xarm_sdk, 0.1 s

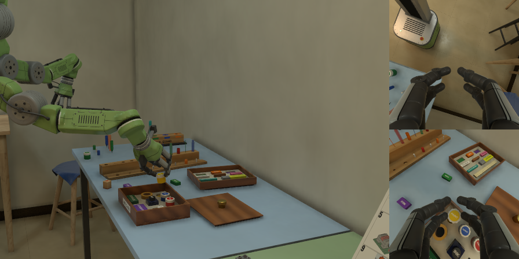R 580 -263 106, 54 40 -74, 70 -71 12, 10, tips 18 -13 147, 18 13 147, -18 21 149, -18 -20 149. L 344 562 172, -31 -4 -95, -32 95 6, 11, tips 18 13 147, 18 -14 147, -18 -26 147, -18 28 147. Base. Camera 98 -1676 572, 38 90 -21, 92 -39 1
right.set_servo_cartesian([579.7, -263.0, 106.5, 171.0, -41.3, 50.4])
right.set_gripper_position(67)
right.move_thumb(18.4, -12.9, 146.7)
right.move_index(18.4, 13.1, 146.8)
right.move_middle(-18.4, 20.5, 148.9)
right.move_ring(-18.4, -20.3, 148.8)
left.set_servo_cartesian([343.7, 561.5, 171.8, 176.2, -17.9, -160.1])
left.set_gripper_position(76)
left.move_thumb(18.4, 13.2, 146.7)
left.move_index(18.4, -14.2, 146.9)
left.move_middle(-18.4, -26.0, 146.6)
left.move_ring(-18.4, 27.8, 147.1)
base.move(0.0, 0.0, 0.0)

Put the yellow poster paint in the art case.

right.set_servo_cartesian([579.5, -262.9, 101.8, 171.0, -41.3, 50.4])
right.move_thumb(18.4, -12.8, 146.7)
right.move_index(18.4, 13.7, 146.8)
right.move_middle(-18.4, 8.8, 145.7)
right.move_ring(-18.4, -8.0, 145.2)
left.set_servo_cartesian([343.8, 561.6, 171.8, 176.2, -17.9, -160.1])
left.move_thumb(18.4, 12.5, 147.1)
left.move_index(18.4, -14.0, 146.8)
left.move_middle(-18.4, -26.1, 146.6)
left.move_ring(-18.4, 27.3, 147.7)
